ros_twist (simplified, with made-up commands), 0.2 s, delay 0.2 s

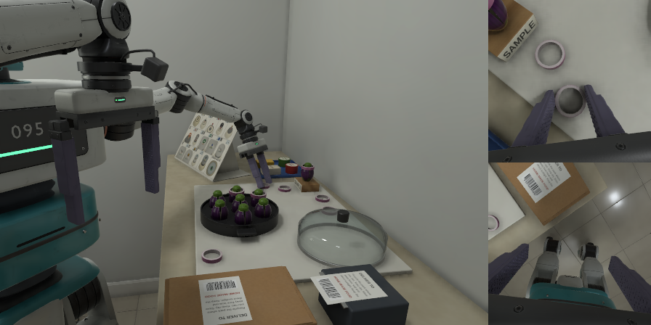R 302 41 257, 0 0 -100, 0 -100 0, 128. L 168 798 30, 42 -4 -91, -8 -100 0, 48. Base. Camera 707 -259 455, -49 82 -28, 85 52 2

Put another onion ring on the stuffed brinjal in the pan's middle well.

right_twist: {linear: {x: 0.000, y: 0.000, z: 0.000}, angular: {x: 0.00, y: 0.00, z: 0.00}}
right_gripper: {position: 0.128}
left_twist: {linear: {x: 0.011, y: -0.036, z: 0.114}, angular: {x: 0.01, y: 0.04, z: -0.09}}
left_gripper: {position: 0.046}
cmd_vel: {linear: {x: 0.000, y: 0.000}, angular: {z: 0.00}}
